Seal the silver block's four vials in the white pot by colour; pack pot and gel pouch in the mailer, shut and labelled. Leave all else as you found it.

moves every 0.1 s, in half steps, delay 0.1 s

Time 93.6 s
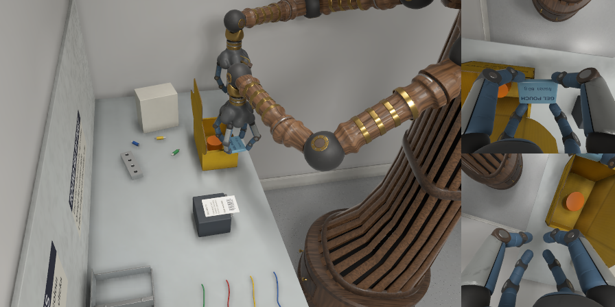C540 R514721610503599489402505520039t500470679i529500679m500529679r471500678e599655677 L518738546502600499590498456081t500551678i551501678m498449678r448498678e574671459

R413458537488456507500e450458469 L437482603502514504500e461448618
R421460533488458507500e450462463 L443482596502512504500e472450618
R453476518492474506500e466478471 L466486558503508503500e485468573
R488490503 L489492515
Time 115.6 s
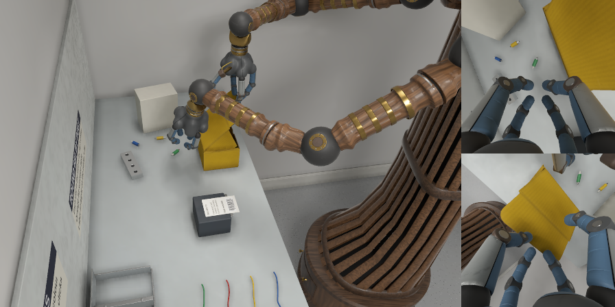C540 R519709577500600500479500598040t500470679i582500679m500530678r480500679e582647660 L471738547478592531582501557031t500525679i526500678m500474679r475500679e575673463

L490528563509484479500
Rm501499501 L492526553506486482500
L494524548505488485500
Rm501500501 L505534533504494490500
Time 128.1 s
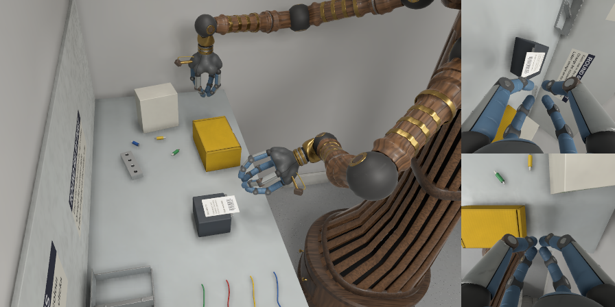C540 R489725608500600500547500589013t500484679i516500679m500516679r483500679e584660652 L528736490413547485495461408029t500524679i525500679m500475679r475500679e590650411

R503498501
hold
L504498498496502500500
L524500479469510504500e500506504
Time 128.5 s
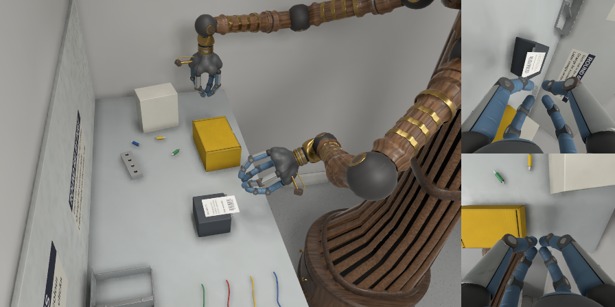C540 R489725608500600500547500589013t500484679i516500679m500516679r483500679e584660652 L528736490413547485495461408029t500524679i525500679m500475679r475500679e590651411

L545502462441516510500e517530499
L538500471454512509500e521534498
L517498489480504504500e509518501
hold
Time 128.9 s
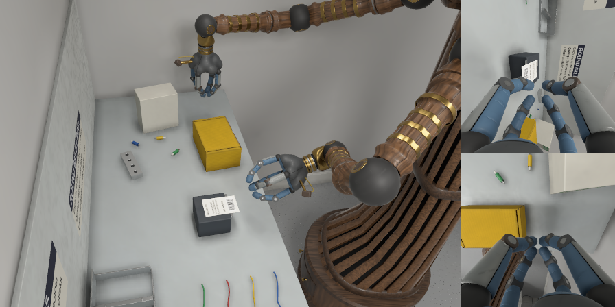C540 R489725608500600500547500589013t500484679i516500679m500516679r483500679e584660652 L534736484409537480490435425029t500524679i525500679m500475679r475500679e592654410

hold
hold
hold
L497528499e526534495
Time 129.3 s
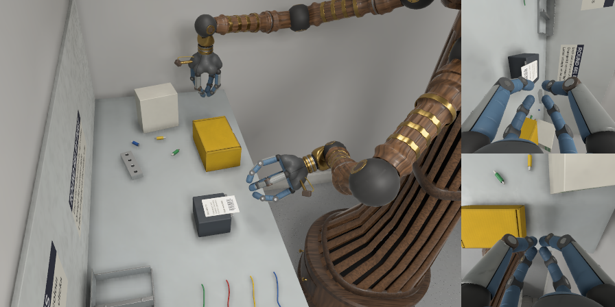C540 R489725608500600500547500589013t500484679i516500679m500516679r483500679e584660652 L534736484409537479490434425029t500524679i525500679m500475679r475500679e592655411

L491556499e537556500
L487566501
L485560500502500499500
L480546500
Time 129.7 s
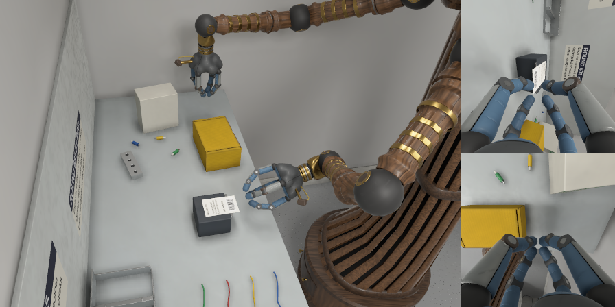C540 R489725608500600500547500589013t500484679i516500679m500516679r483500679e584660652 L531748484409537479490434425029t500524679i525500679m500475679r475500679e597664411

L477530497
L472514495
L468504492
L466500492
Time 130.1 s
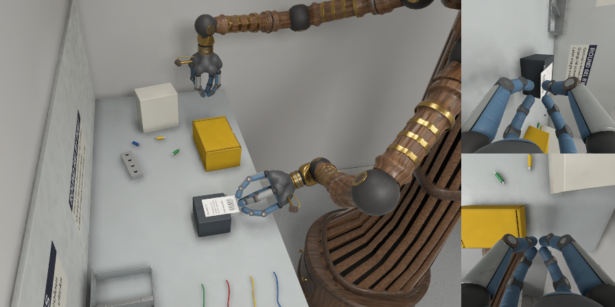C540 R489725608500600500547500589013t500484679i516500679m500516679r483500679e584660652 L525754483410537479490435425029t500524679i525500679m500475679r475500679e597666414

L469498494
L481498495
hold
hold
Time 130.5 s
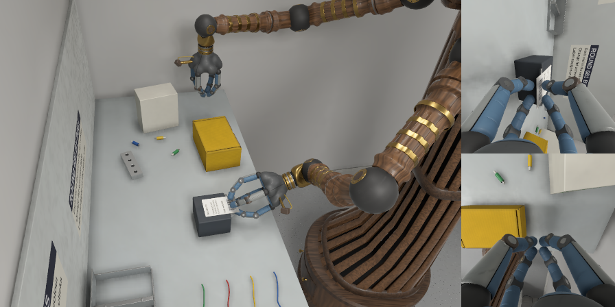C540 R489725608500600500547500589013t500484679i516500679m500516679r483500679e584660652 L519754481410538479490435425029t500524679i525500679m500475679r475500679e596665414

L503496501
hold
hold
Lt500495500i495500500m500505500r505500500
hold
